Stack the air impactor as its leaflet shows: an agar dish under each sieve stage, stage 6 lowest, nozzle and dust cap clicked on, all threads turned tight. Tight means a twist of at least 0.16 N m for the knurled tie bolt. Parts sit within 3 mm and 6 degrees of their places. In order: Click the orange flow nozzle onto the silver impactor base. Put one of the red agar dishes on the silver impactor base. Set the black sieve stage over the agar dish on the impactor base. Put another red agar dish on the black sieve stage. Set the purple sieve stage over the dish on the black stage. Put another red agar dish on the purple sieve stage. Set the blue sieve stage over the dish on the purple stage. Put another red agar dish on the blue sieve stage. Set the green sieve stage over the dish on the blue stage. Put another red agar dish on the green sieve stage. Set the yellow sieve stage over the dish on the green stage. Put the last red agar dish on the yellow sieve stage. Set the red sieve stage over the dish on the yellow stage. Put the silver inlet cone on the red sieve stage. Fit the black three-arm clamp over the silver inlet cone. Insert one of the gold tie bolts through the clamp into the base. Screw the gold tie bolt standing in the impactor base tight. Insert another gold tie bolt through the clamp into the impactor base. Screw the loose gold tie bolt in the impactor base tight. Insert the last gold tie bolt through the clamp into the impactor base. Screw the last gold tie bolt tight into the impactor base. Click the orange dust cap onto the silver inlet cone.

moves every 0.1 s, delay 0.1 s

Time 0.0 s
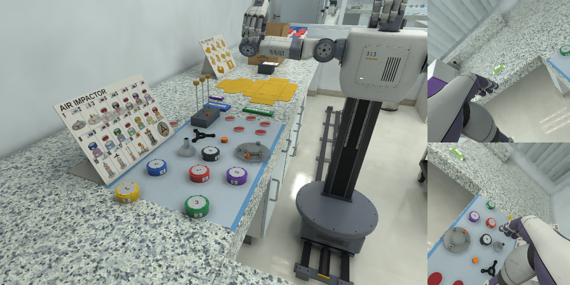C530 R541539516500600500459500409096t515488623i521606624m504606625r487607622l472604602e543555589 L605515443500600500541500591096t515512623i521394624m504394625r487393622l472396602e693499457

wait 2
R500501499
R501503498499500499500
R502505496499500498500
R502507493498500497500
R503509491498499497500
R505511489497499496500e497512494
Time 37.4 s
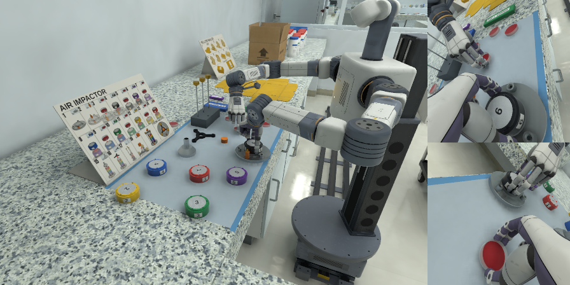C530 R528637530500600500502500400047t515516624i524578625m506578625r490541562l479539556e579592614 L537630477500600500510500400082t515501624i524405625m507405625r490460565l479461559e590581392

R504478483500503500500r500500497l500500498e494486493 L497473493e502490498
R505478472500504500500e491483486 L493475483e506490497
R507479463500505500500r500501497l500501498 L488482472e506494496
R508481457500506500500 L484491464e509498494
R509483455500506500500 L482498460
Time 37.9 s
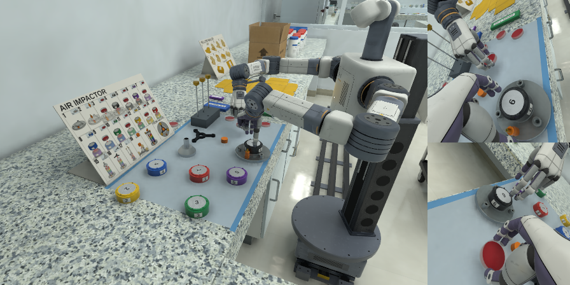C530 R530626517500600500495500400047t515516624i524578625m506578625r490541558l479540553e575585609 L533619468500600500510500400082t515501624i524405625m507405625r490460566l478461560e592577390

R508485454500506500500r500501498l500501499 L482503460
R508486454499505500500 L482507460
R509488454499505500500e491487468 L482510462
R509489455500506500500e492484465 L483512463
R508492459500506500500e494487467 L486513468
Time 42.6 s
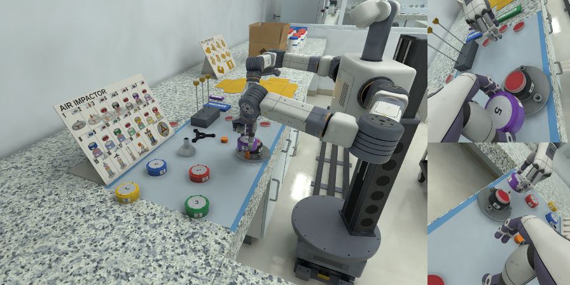C530 R542620530500600500475500403063t515508624i524586625m506586625r490540566l479539559e585580625 L529617461500600500510500400066t515493625i524412626m507412625r490458556l478459551e593577389

R504512550 L512498526
R503513546 L510500523
R502514540 L508501519
R502514530 L506503515
R502514520 L505505510
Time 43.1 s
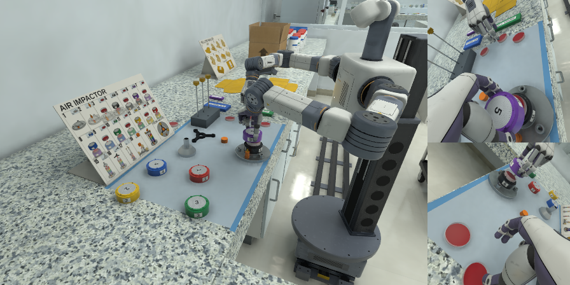C530 R545627555500600500475499403063t515508624i524586625m506586625r490540566l479539559e602584640 L535616474500600500510500400066t515493625i524412626m507412625r490458556l478459551e590576391

R501511511 L503505505
L501502502
hold
hold
R501507501 L501506500
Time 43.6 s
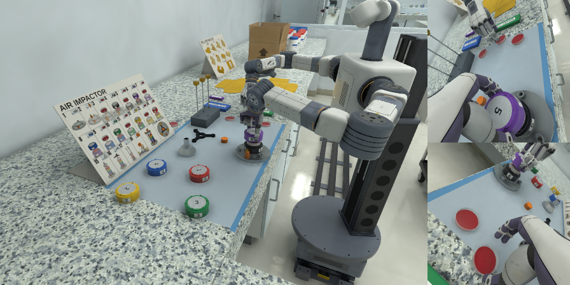C530 R545631560500600500475500403063t515508624i524586625m506586625r490540566l479539559e605586643 L536618477500600500510500400066t515493625i524412626m507412625r490458556l478459551e590576392

R501514502 L502512499
R501515502e502503501 L501514499
R500512501e500500500 L500511500
R500509500 L500507500e500501500
R500506500 L500505500e500499500
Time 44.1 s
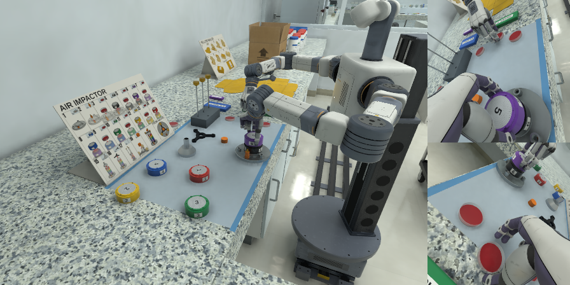C530 R546637561500600500475500403063t515508624i524586625m506586625r490540566l479539559e606587643 L537623477500600500510500400066t515493625i524412626m507412625r490458556l478459551e590578392

R500503500 L500503500e500499500
Le500501500
hold
hold
Rt500506500i500489500m500490500 L500501500t501491500i499505500m500505500
Lt501500500i500501500m500501500
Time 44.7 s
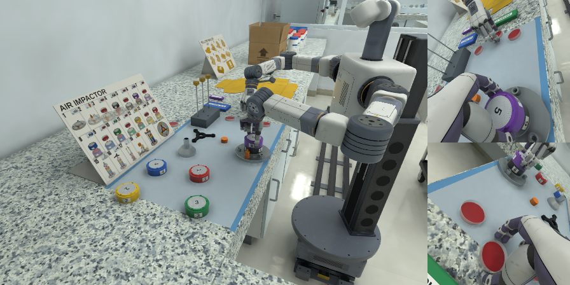C530 R546638561500600500475500403063t515508624i524586625m506586625r490540566l479539559e606587643 L537625477500600500510500400066t515493625i524413626m507412625r490458556l478459551e590578392

Ri500495500m500495500 Lt500502500i500498500m500498500
Rt501500500i500499500 Lt500504500i500496500m500496500
Rt501507500i499497500m500498500r500500499 Lt500506500i500493500m500493500r500501502l500501501
Rt501513499i499493499m500494499r500500497l500500497 Lt500506500m500495500r501503503l500501504
Rt501518498i499491499m500491498l501500497 Lt500503500r500501506l500501503
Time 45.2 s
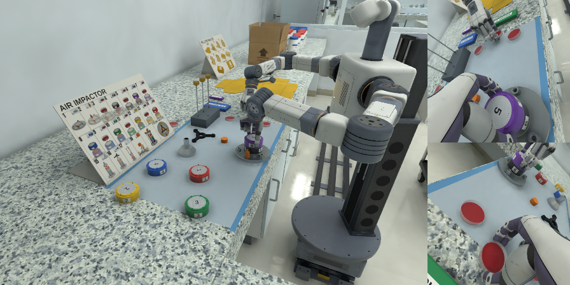C530 R546638561500600500475500403051t515512624i524578626m506578625r490540566l479539559e606587643 L537625477500600500510500400076t515498624i524408626m507408625r490458557l478459551e590578392

Rm500492498r500500497 Li499500500r500500504l501501505
R500495499t501518497i499489498m500491497r499500497l501501498 L500495500r500501503l501501504
R500488499m500491498l500500498 L500486500r500500502l501501504
R499481493r500500497l500500498 L495479498500498501500r500500502l500500502
R499477484l500500498 L485475495500496502500r500500502
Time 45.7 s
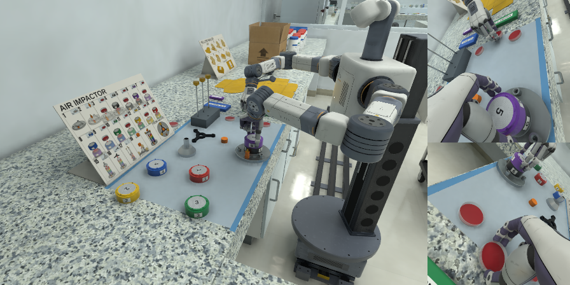C530 R546636561500600500475500403048t515514624i524576625m506576625r490540561l479540555e606586643 L537623477500600500510500400081t515501624i523405626m507405625r490460563l479461558e590578392

R498476472r500501497l500501498 L471478491500493503500r500500502l500500501e494491505
R497477463 L459485487500489505500r500500502e493492506
R496480458r500501498l500501498 L452493484500486506500e492495507
R496481455 L450498483500485507500e492498507
R496482454 L449500483499485508500e490497509
